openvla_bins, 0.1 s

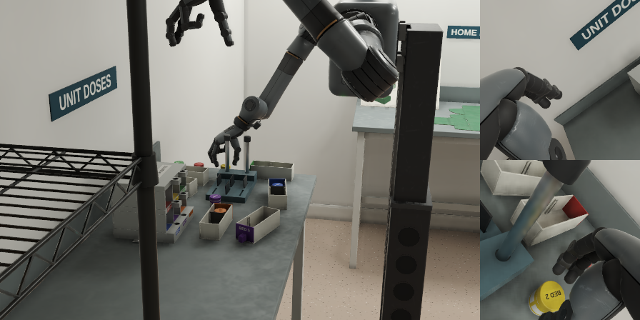R -52 7 2281, -1 95 32, -99 4 -14, 48, tips 17 15 124, 26 79 125, 6 79 124, -13 40 66. L -82 -256 1356, 0 95 31, 98 7 -20, 96, tips 17 13 122, 29 -106 123, 6 -107 125, -13 -40 67. Base. Camera 771, 0 -95 -31

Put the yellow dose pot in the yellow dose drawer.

128 132 130 130 128 127 127 128 128 128 128 128 128 128 128 128 128 128 128 128 128 128 128 128 128 255 128 128 128 128 128 128 128 128 128 128 128 128 128 128 128
